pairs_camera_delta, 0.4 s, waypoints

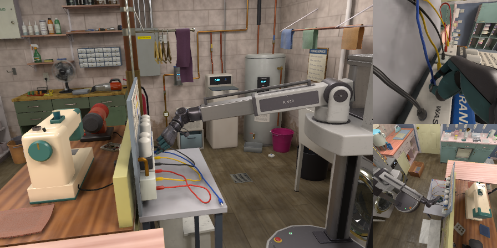R -140 134 1322, -74 67 9, 14 28 -95, 0, tips 15 38 120, 17 59 122, 7 32 70, -8 28 64, -17 31 56. Base. Camera 591, -4 -95 -30

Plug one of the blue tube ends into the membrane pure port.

position x=+1 y=-1 z=+0 rotation rx=-0.1 ry=-0.4 rz=+0.7 thumb thumb_x=+4 thumb_y=+27 thumb_z=-15 index index_x=+6 index_y=-31 index_z=-14 middle middle_x=+0 middle_y=+0 middle_z=+0 ring ring_x=+0 ring_y=+0 ring_z=-1 little little_x=+0 little_y=+0 little_z=+0 | base forward=-1 left=+0 turn_left=+0.0
